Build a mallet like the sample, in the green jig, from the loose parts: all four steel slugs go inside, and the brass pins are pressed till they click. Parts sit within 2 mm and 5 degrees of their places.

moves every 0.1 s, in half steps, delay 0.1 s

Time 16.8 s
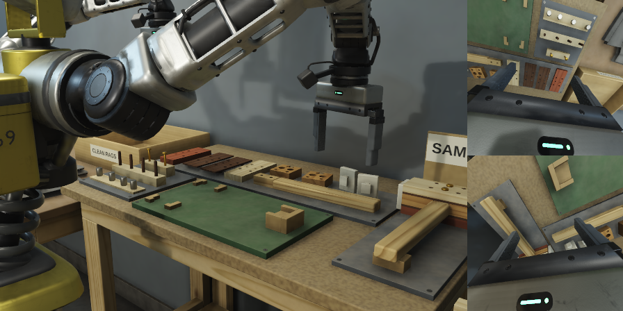C515 R551551444499600501444498583110e526477380 L460525526500600500426500567110e391485539

R515492445504532506500e488510450
R511496443503534508500e487516447
R508500442503536512500e487520447
R502504444504536515500
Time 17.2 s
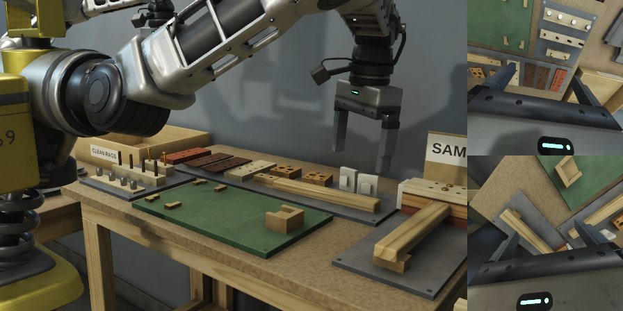C515 R554550432494600505466494594110e523480369 L460525526500600500426500567110e391485539

R496510447505536518500
R489516453506536520500
R483520461505534522500
R477524469506530525500e493550459
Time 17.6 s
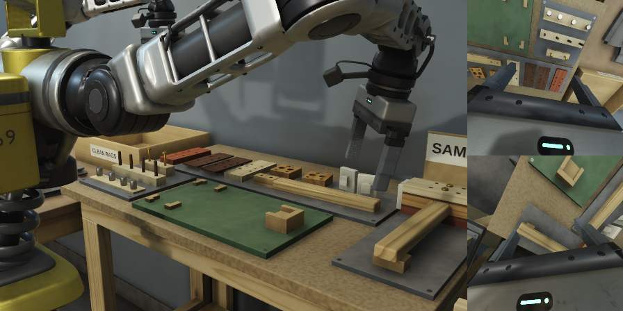C515 R553552421482598513494486599110e521487358 L460525526500600500426500567110e391485539

R471528477505528527500e496562461
R466530488504526529500e501566470
R461530499503522530500e503562479
R455530510504516533500e508564488
